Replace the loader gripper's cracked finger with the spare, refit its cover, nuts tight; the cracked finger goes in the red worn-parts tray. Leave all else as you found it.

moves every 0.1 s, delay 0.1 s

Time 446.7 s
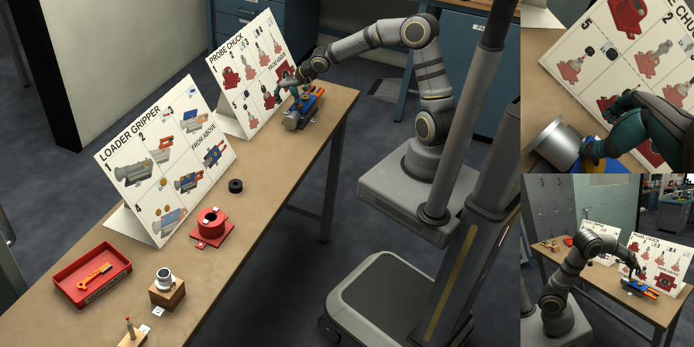C542 R524746608500600500412500548047t522505604i518565605m503565606e610661569

Rt491505500
Rt491502500
Rt492499500
Rt494497500
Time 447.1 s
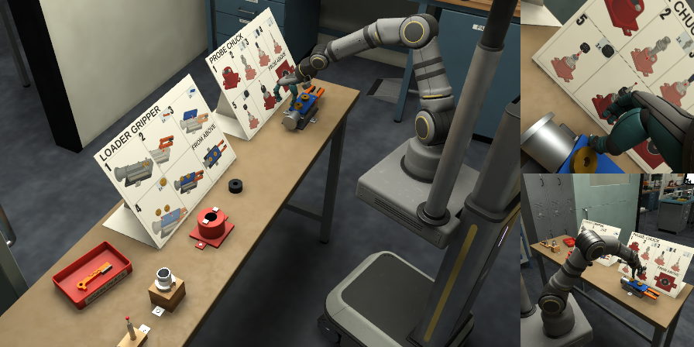C542 R524746611500600500412500547036t514517604i518565605m503565606e610662570

Rt498496500
R503500502t500495500
R509501506t501495500
R515501507t501494500
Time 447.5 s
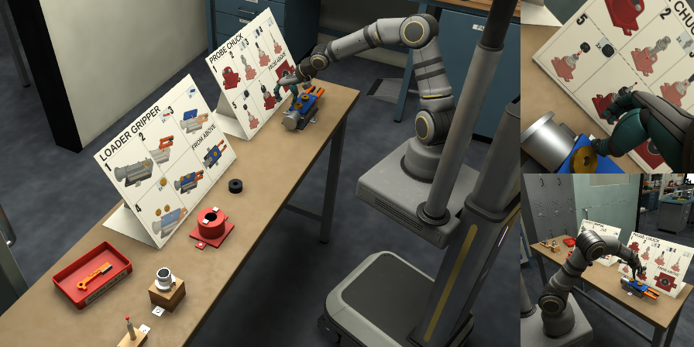C542 R524747611500600500412500547036t511516604i518565605m503565606e610662571

R519501504t500492500
R519501496t500490500
R515501488t501489501
R508500483t502490501
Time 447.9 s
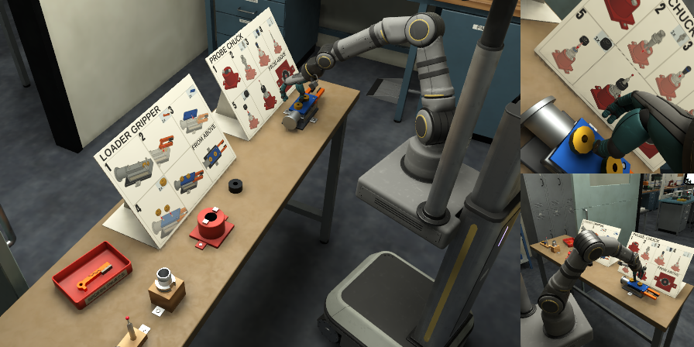C542 R530747612500600500412500547039t510514604i518565605m503565606e614661571

R500500481t504493500
R492500483t505497500
R486500489t504500500e492501499
R483500497t502503500e491505505
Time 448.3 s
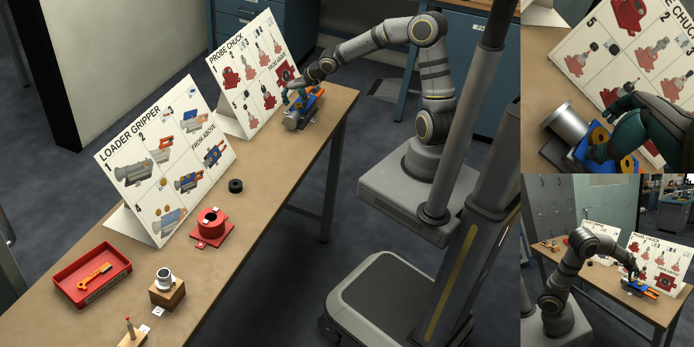C542 R530747606500600500412500547048t513505604i518565605m503565606e614658566

R483500505t500506500e491508509
R487500512t499507500e492509510
R493499518t497508500
R496499518500496500500t495510500
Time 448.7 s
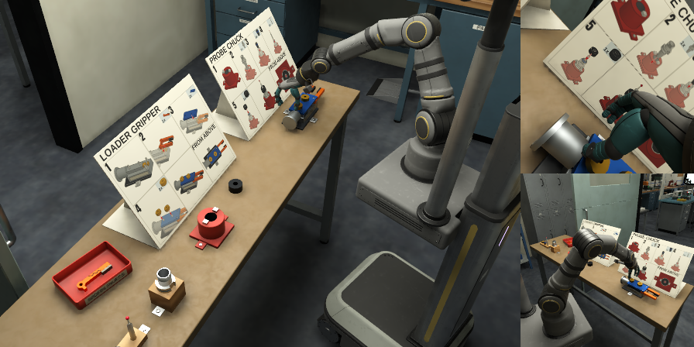C542 R524747607500600500412500547047t518506604i518565605m503565606e611661569

R497497515500489500500t492509500
R498494510500484500500t490504500
R500488504500481501500t492501500
R508486497500480501500t499498500
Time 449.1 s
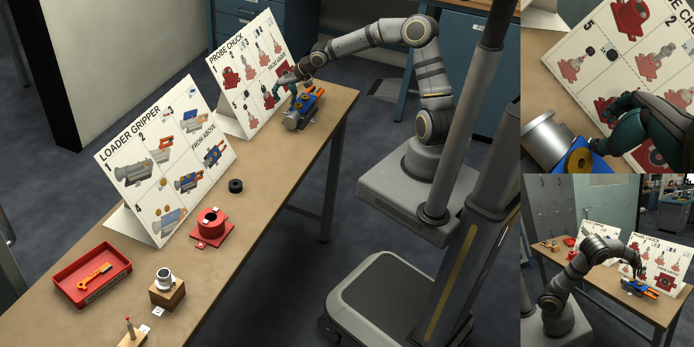C542 R523746611501600500407501536037t511515604i518565605m503565606e612665575

R520489490500479501500t502498500
R528494485500480500500
R529499484499480500500
R523503487499480500500t501499500
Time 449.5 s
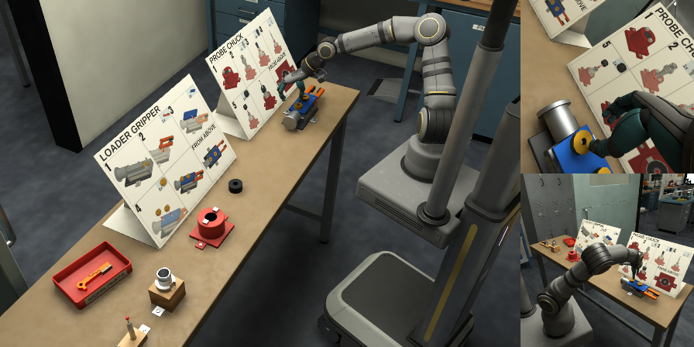C542 R529742608500600500401500512039t512514604i518565605m503565606e623667581

R513509493499480500500
R505512497499480500500
R501512499499480500500
R500509500500483500500t500505500i500495500m500494499
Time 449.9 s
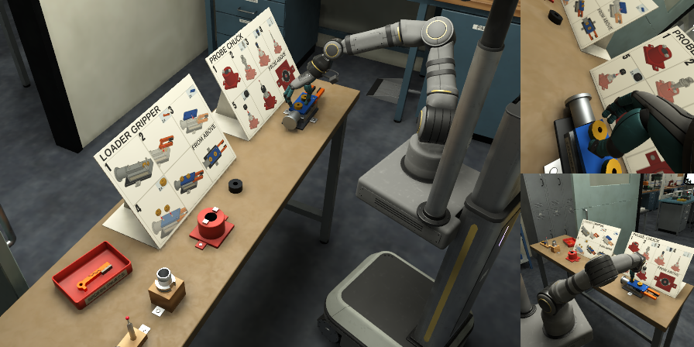C542 R534745605500600500401500488040t513513604i518565605m503565606e630673586

hold
Rt500505500m500495500
Rt500504500i500496500m500496500
Rt500504500m500496500
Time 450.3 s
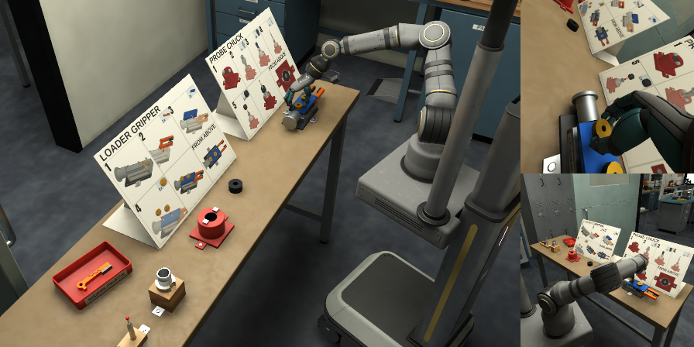C542 R534747605500600500403500476029t513518604i518561605m503560605e630679590

Rt500504500i500497500m500495500
Rt500499500i500497500m500495500
Ri500496500m500501500
Rt500505499i499499500m500499499
Rt501514497i499494498m500496498
R501499501500506500500t501516496i499493498m500494498
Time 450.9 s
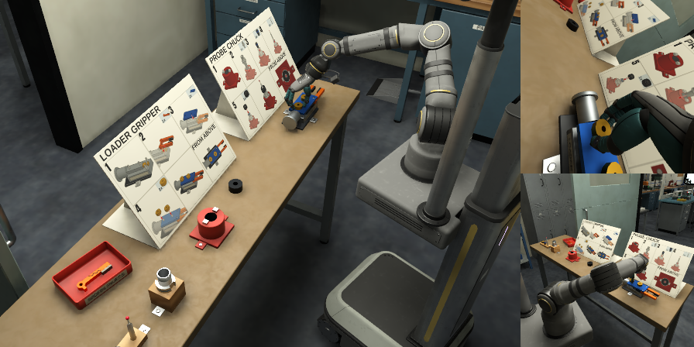C542 R534747605500600500403500476024t513520604i518557605m503557605e630679590

R500499501500517500500t501514497i500492498
R499499501500528500500
R499500500500535500500
R499500500500538500500
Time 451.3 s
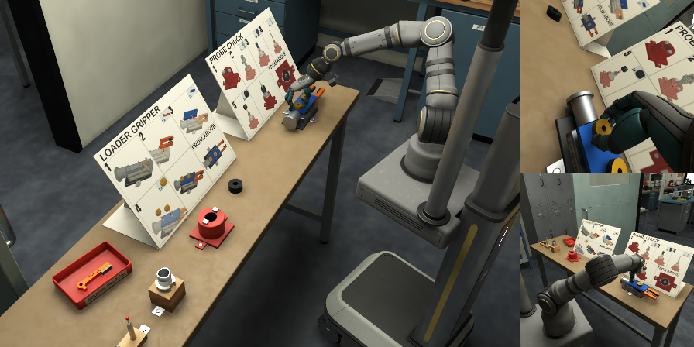C542 R534747605500600500400500504022t513521604i518556605m503556605e628669583

R500500500500539500500
R500500501500539500500t501515496i499492498
R500500501500539500500t502517495i499491497m501494498
R500499501500538500500t503520494i499489497m501492498e464484451
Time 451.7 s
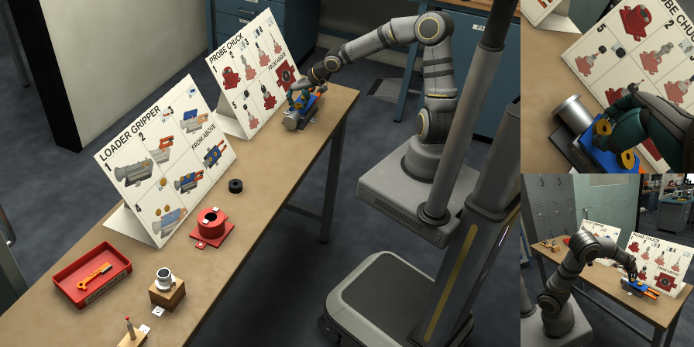C542 R534747605500600499410500544022t512521604i518556605m503556605e619659569

R500499501500538500500
R500499501501539500500
R499499501501540500500m500492497
R499499502501540499500
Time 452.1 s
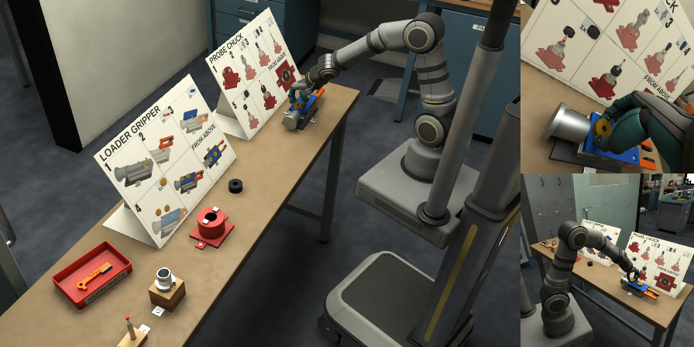C542 R534747605499600499439501579021t510522604i518556605m504556606e608655554

R499499502501540499500e481507497
R499499502501540499500t508519494
R499499502501540499500
R499499502501539499500t511520494
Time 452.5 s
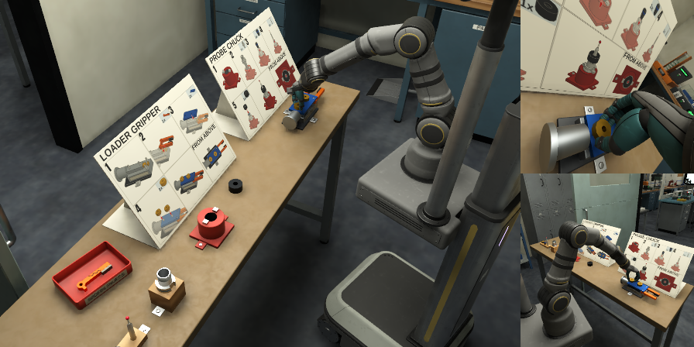C542 R534747606499600499483500599020t506522604i518555605m503555605e601657551

R499499501500539499500t513520494
R499499501500536499500
R500500501500493500500t516521494m500494498
hold
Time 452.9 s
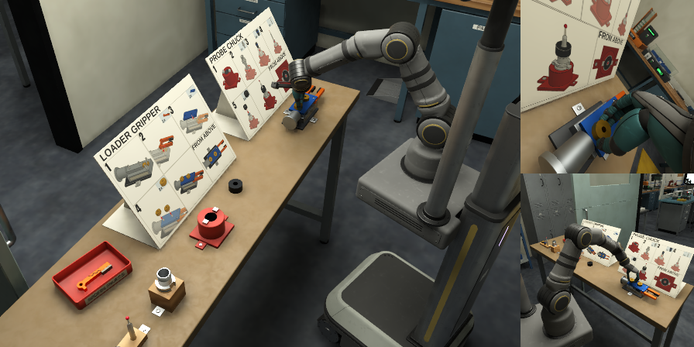C542 R534747606499600500522500598020t504522604i518554605m504555605e593661552

Rt519521493
hold
hold
R500500501500500500500
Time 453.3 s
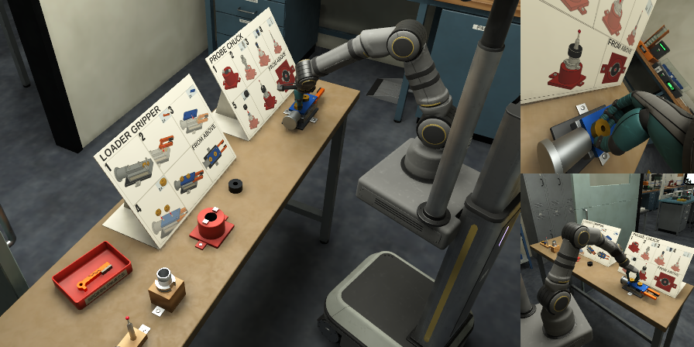C542 R534747606498600500506500600021t509521604i518555605m503554605e597659551

hold
hold
hold
R500500501500500500500
hold
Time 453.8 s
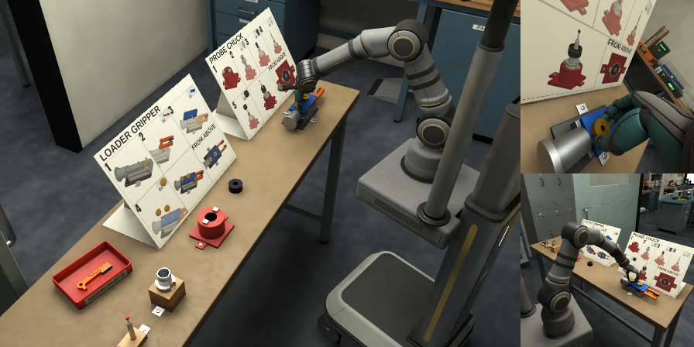C542 R534747606498600500506500600021t509521604i518555605m503554605e597659551

hold
hold
R498500501500501498500t512519494m500495498
R498500502499501497500t506509498i499495498m500498499
R497499502499501497500t500499500i500501500m500501500
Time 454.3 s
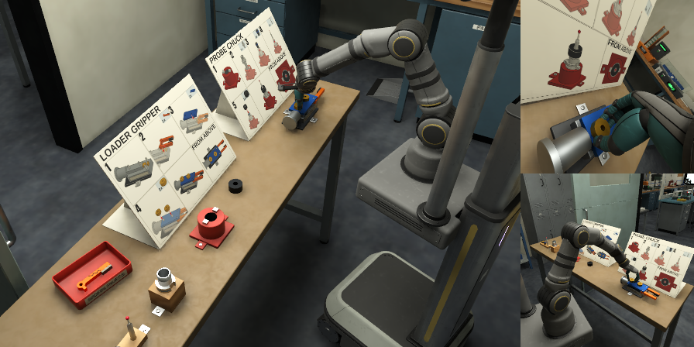C542 R534747606498600500506500600021t509521604i519555605m503555605e597659551

R498498502
R499490501t502499500i500502500m500502500
R501481500t502499500i500503500m500502500
R504467498t501498500i500504500m500504500
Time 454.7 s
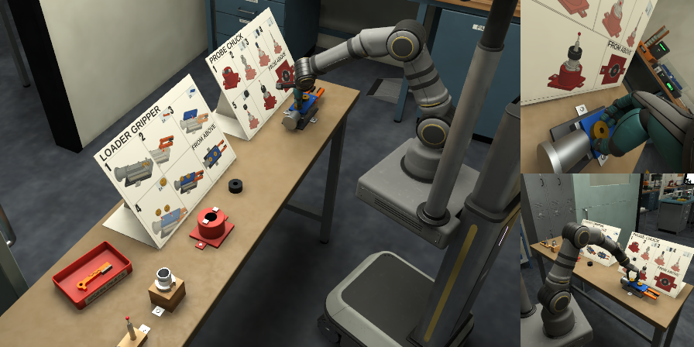C542 R534745606500600500506500600026t509518604i519557605m503556605e597659552

R507457495t502498500i500504500m500504500
R513452491t502493500i500508500m500509500
R518453487t502489500i499513500m500513500
R520460486t502487500i499513500m500514500
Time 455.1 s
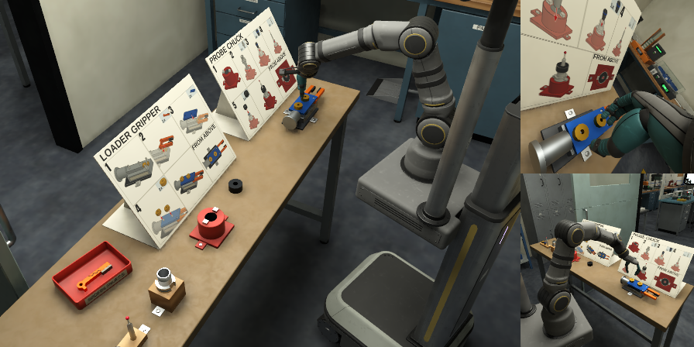C542 R536730604500600500506500600038t511514604i519564605m503564605e603655548

R519467487t501491500
R514475490i500504500
R511482493
R506489496
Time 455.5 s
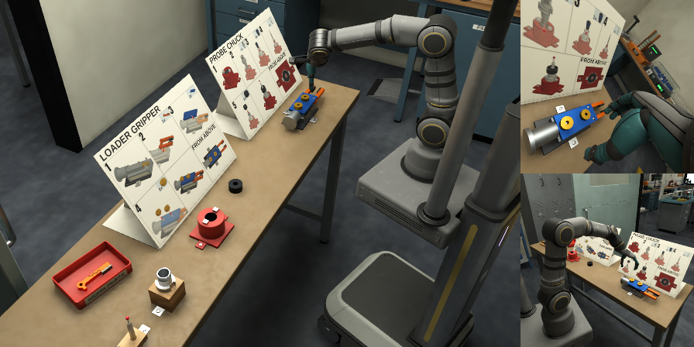C542 R543719599500600500506500600059t512503604i518575605m503575605e612651543

hold
hold
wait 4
R500500502
hold
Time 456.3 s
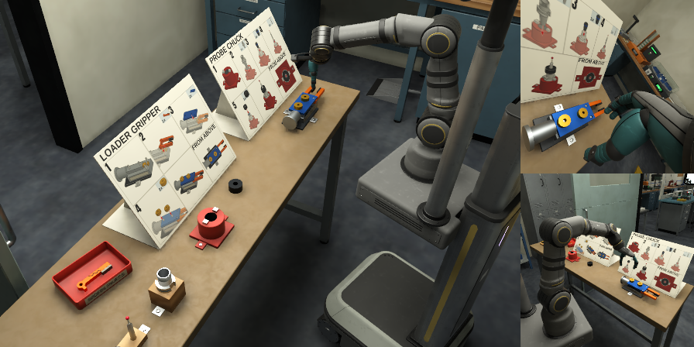C542 R544717598500600500506500600060t512503604i518575605m503575605e614651542

hold
hold
hold
hold
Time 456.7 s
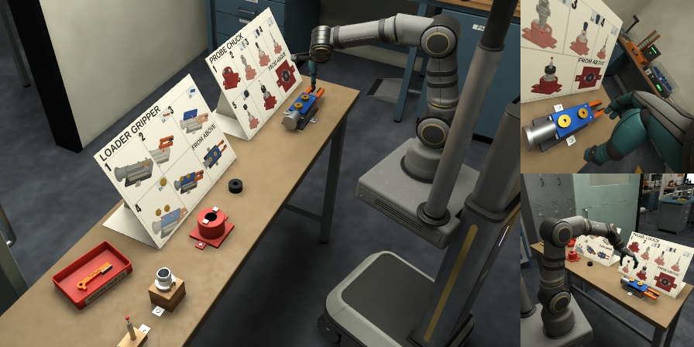C542 R544717599500600500506500600060t512503604i518575605m503575605e614651542

hold
hold
hold
hold
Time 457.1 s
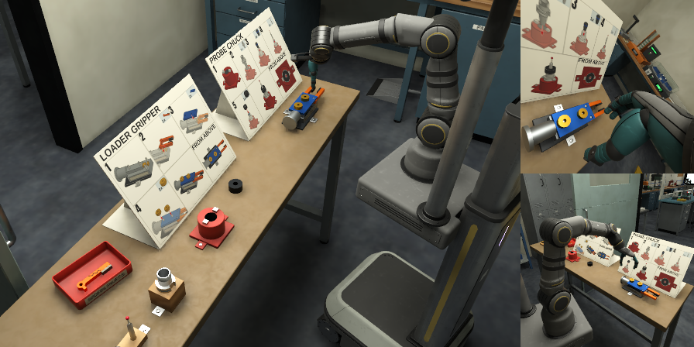C542 R544717598500600500506500600060t512503604i518575605m503575605e614651542

done
